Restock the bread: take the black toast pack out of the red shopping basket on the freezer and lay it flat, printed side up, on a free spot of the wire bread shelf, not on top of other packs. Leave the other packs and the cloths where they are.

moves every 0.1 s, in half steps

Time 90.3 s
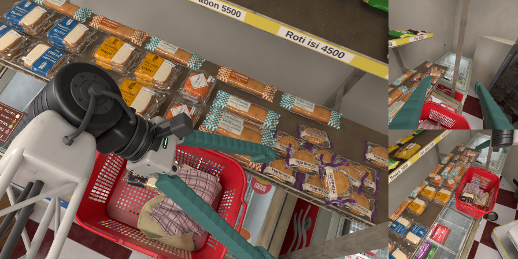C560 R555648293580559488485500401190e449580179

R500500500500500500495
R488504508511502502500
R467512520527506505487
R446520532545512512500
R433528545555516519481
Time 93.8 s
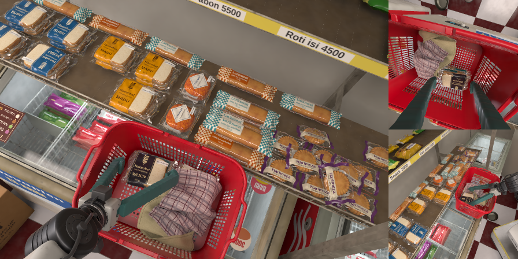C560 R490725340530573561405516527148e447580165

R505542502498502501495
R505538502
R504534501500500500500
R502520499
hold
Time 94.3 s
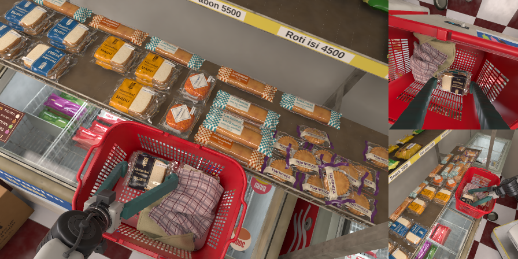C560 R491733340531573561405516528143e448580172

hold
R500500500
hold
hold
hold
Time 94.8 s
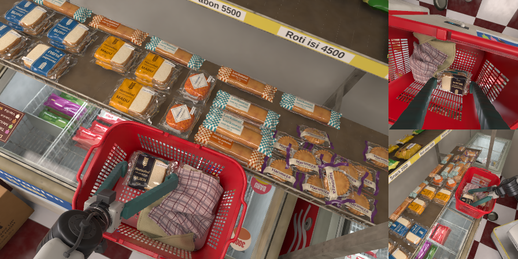C560 R491733340530573561405516528143e448580172

hold
hold
hold
hold
hold
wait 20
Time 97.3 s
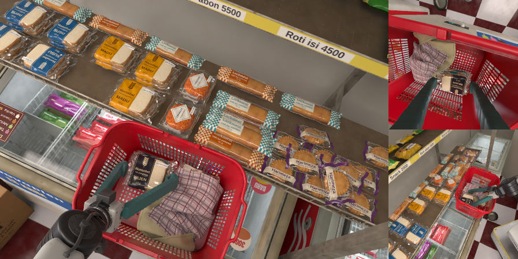C560 R491733340530573561405516528143e448580172

R500500500499500503490
R502500499499500504490
R503502501501500508490
R501502502501500508500
R501502504500500511500
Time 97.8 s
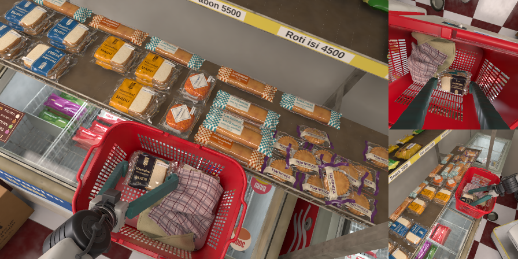C560 R491733341527575561405511528137e448580172

R501500504500500511490
R501500504501500508490
R501500502500500506490
R500500500501500504490
R500498500501500502490
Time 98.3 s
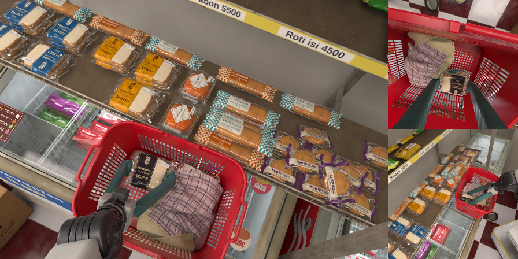C560 R492733341521576561404505528117e448580173

R500484500500500500490
R500470500500500500490
R500452500500500500490
R501440502501500502490
R500438500501500502490
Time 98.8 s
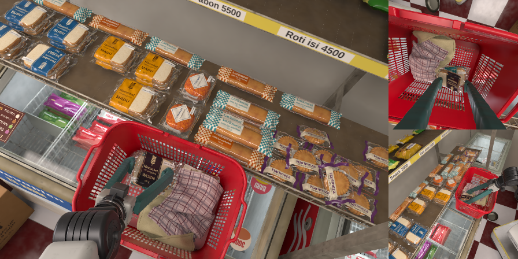C560 R492724341521576561404504528094e447580167

R500444500500500500493
R500466500
hold
hold
R500500500500500500500
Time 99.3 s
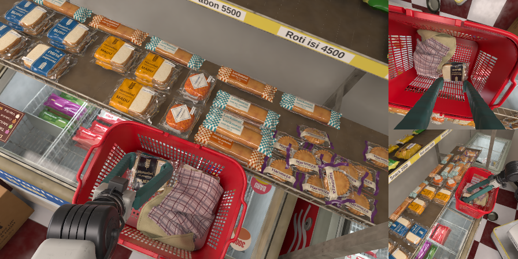C560 R491716341521577561404504528087e446580163

hold
hold
hold
R503504497497496492540
R506510494493490487540
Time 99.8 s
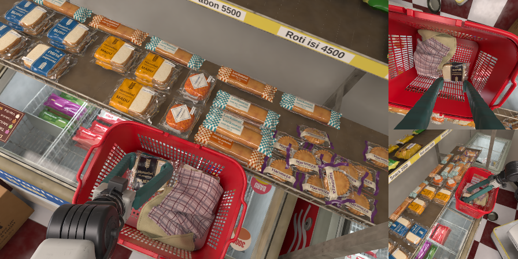C560 R492716341522577560404506527087e446580163

R508512493493490486540
R508512493493492486540
R504506494495494491540
R501502497499498496540
R499500498500500500540
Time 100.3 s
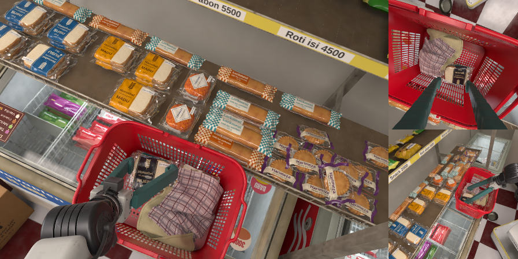C560 R493718340525577558403517520113e447580164

R500500500500500500540
R500500500500500500540
hold
hold
hold
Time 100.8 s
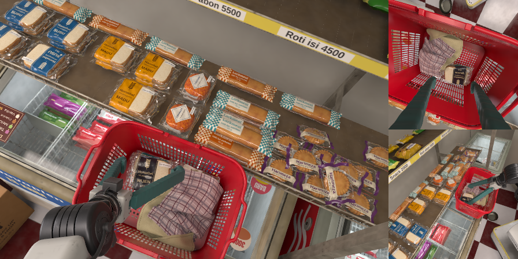C560 R493718340525577558403517520158e447580164

hold
R500502500
R503516501
R504530505
R506538506
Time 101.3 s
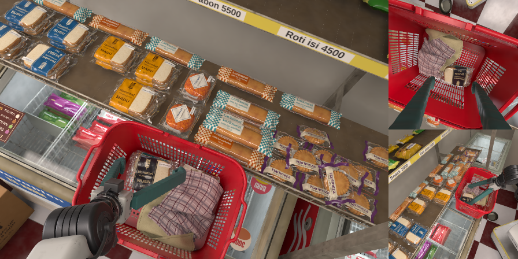C560 R493722340525577558403517520162e447580166

R504536505
R503532503
R503530503
R506528504
R504524505
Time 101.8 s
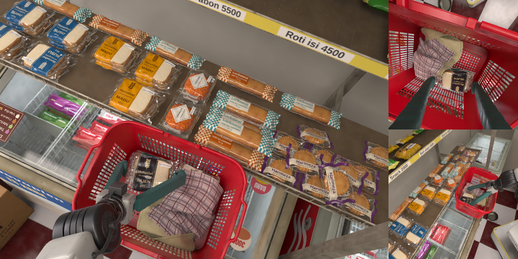C560 R494731341525577558403517520162e448580173

R503514501
hold
hold
hold
R500502500500500500492
R500504500
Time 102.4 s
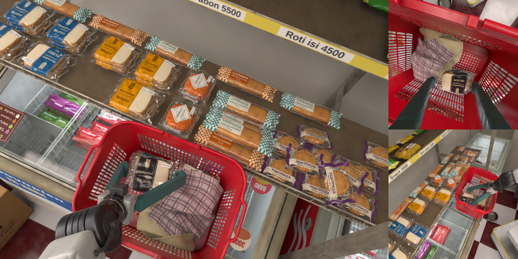C560 R495733342525577558403517520162e449580174

R500504500
hold
hold
R500500500500500500460
R500500500500500500460
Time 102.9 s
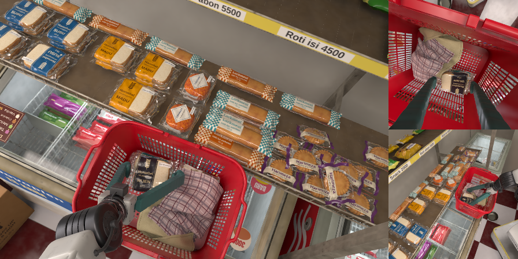C560 R495733342525577558403517520146e449580175

R500500500500500500460
R500500500500500500490
R502500499500500500490
R502500499500500500490
R500500500500500500490
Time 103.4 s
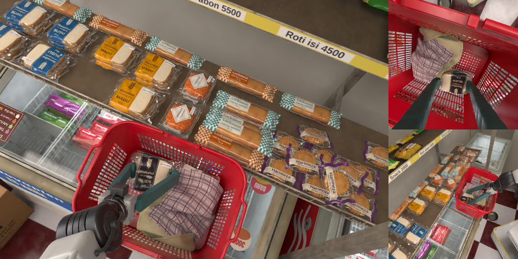C560 R495733342525577558403517520119e449580175

R500500500500500500490
R502500499500500500490
R502500499500500500490
R500500500500500500490
R500500500500500500490
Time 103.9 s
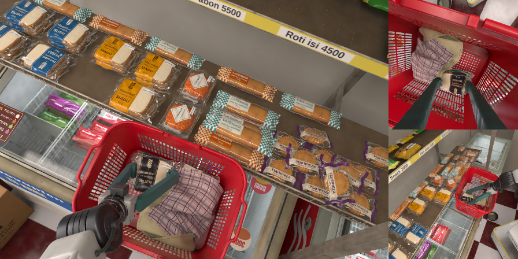C560 R495733342525577558403516520112e449580175

R502500499500500500490
R502500499500500500490
R500500500500500500490
R500500500500500500490
R500500500500500500490
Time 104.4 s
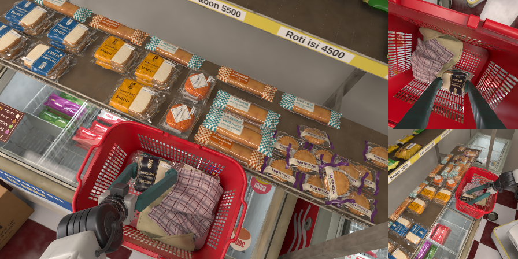C560 R495733342525577558403516519100e449580175

R502500499500500500490
R503500501500500500490
hold
R500502500
hold
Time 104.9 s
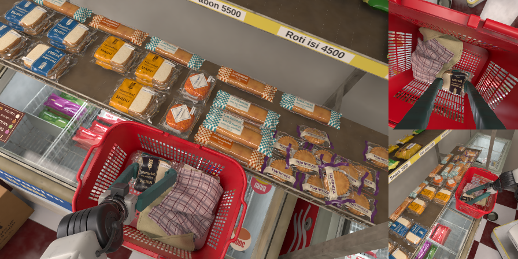C560 R495733342525577558403516519093e449580175

R500500500500500500492
hold
hold
hold
hold
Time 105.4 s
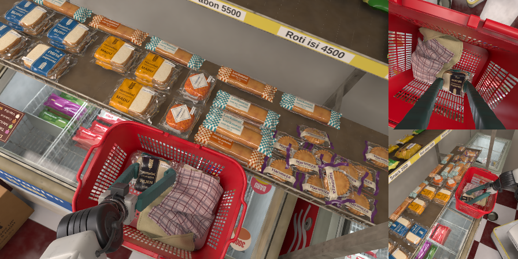C560 R495733342525577558403516519089e449580175

hold
hold
hold
hold
hold
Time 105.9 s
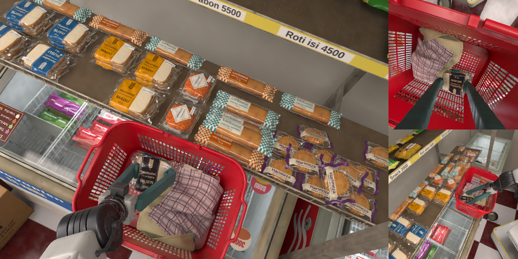C560 R495733342525577558403516519089e449580175

hold
hold
hold
hold
hold
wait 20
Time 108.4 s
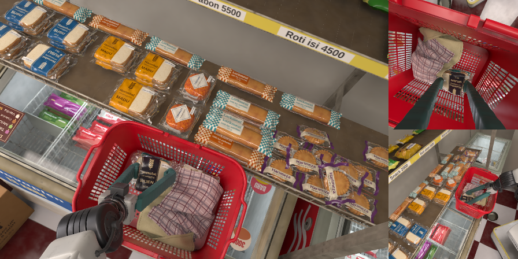C560 R495733342525577558403516519089e449580175

hold
hold
hold
hold
hold
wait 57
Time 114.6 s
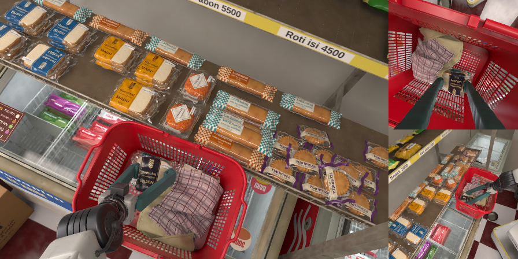C560 R495733342525577558403516519089e449580175

hold
hold
hold
hold
hold
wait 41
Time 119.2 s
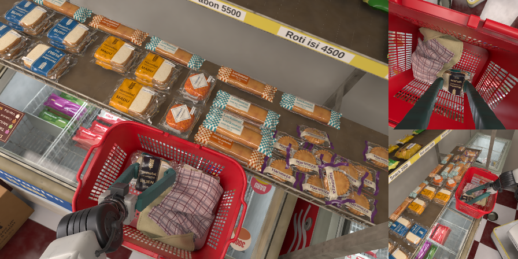C560 R495733342525577558403516519089e449580175

R498494501
R496484501
R495476504
R495474504
R495470504
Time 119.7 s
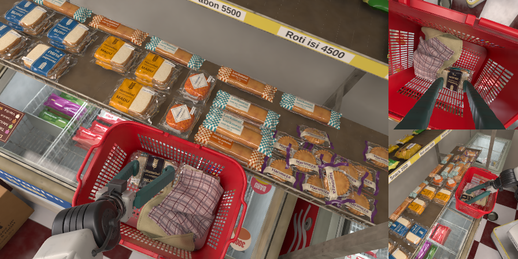C560 R494728342525577558403516519087e448580172

R494466502
R494460502
R494454502
R494454502
R496458501
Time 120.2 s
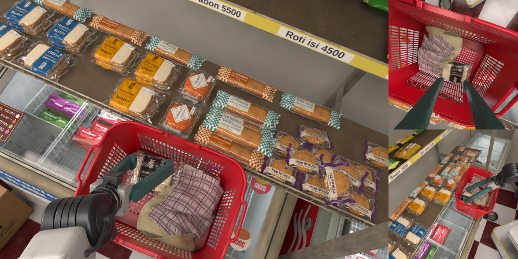C560 R492716343525578558403516520087e447580167

R499474503
hold
hold
hold
hold
hold
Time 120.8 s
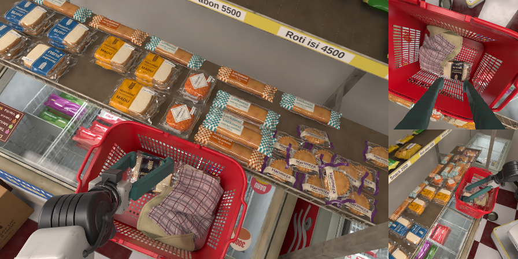C560 R492715343525577558403516519087e447580165

hold
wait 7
R506510492499498504540
R511520488500496511540
R514524485498496513540
R512520487500496511540
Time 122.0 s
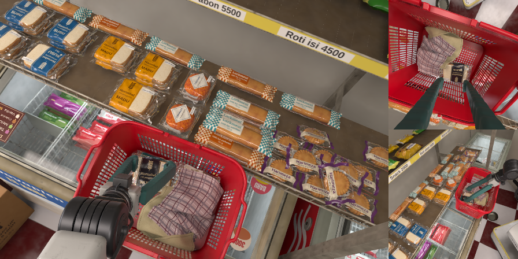C560 R494718341518579558402510517087e447580166

R508510493500496506540
R503502497499498503540
R500502500498500501540
R500500500500502500540
R500500500500502500540
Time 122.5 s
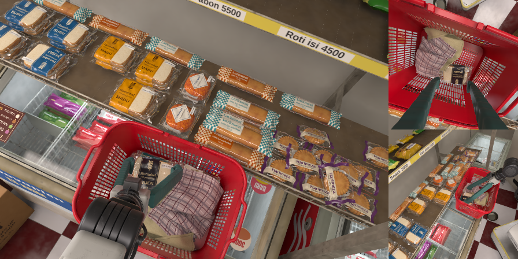C560 R495719340515580559401507516125e447580167

R500498500500500500536
hold
hold
hold
R500504500
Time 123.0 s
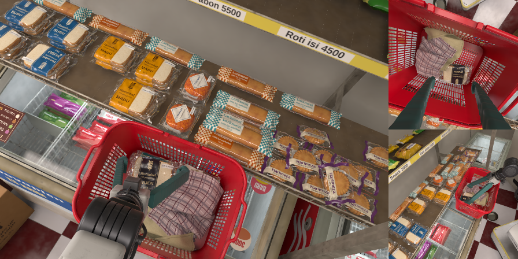C560 R495719340515580559401507516161e447580167

R503518501
R504532505
R505538507
R506538506
R506538506
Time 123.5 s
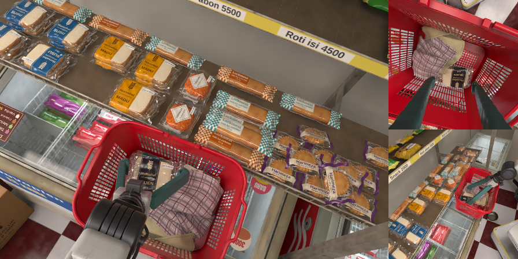C560 R496727341515580559401507516161e448580172

R505534507
R504528505
R503526503
R503516501
R500506500
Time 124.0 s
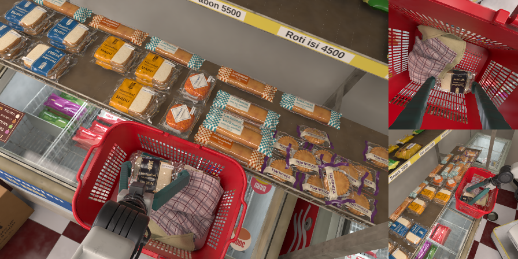C560 R497734343515580559401507516161e450580178

hold
R500500500500500500500
hold
hold
hold
R498500501500500500460
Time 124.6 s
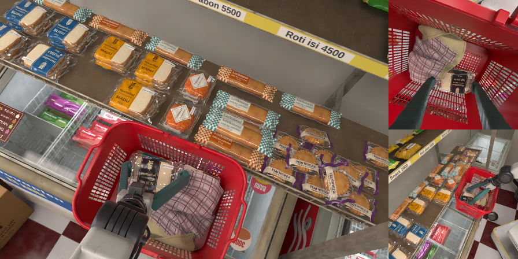C560 R497734343515580559402507516160e450580177

R498500501500500500460
R500500500501500502460
hold
R500500500500500500460
R498502501500500500460
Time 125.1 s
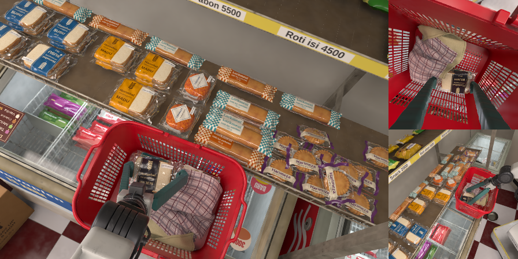C560 R497734343515580558402507516143e450580177

R498502501500500500490
R500500500501500502490
R500500500501500502490
R500500500500500500490
R498500501500500500490
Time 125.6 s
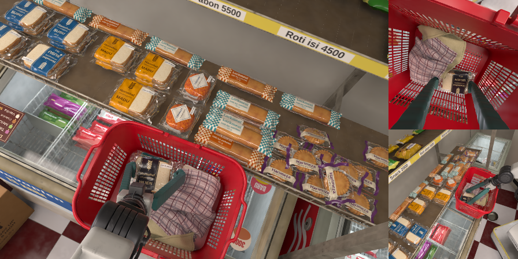C560 R497734343515580559402507516134e450580177

R500500500500500500490
R501502502500500500490
R501500502501500502490
R500500500501500502490
R500500500500500500490
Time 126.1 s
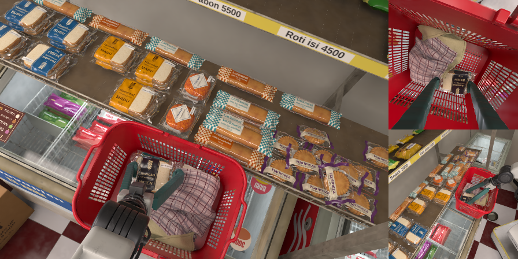C560 R497734343515580559401507516119e450580177

R500502500500500500490
R500500500500500500490
R500500500500500500490
R500500500500500500490
R500500500500500500490
